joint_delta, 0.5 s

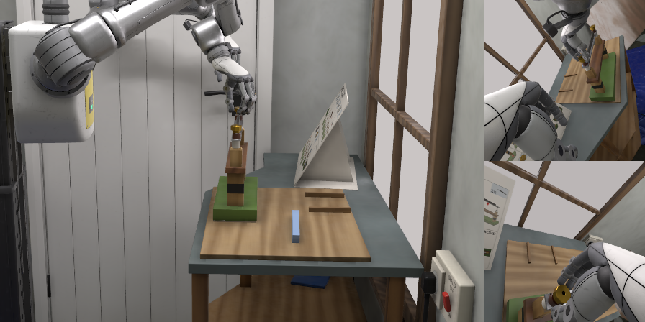R joints 124 10 -104 77 -79 89 -49, 532 130 256, -1 0 -100, 67 -75 0, 33, tips 14 26 134, 25 75 136, 7 75 135, -11 76 131. L joints 52 100 -41 116 124 -60 -31, 525 401 305, 0 0 -100, -50 87 0, 20, tips 14 -26 134, 16 -76 135, 7 -47 80, -11 -43 71. Torso joints 716. Camera 232 -1849 609, 15 96 -25, 99 -15 1

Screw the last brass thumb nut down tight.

R476644541706287232145501t500500500m500500500 L500500500499499499500501t500499500i500500500m500500500r500500500
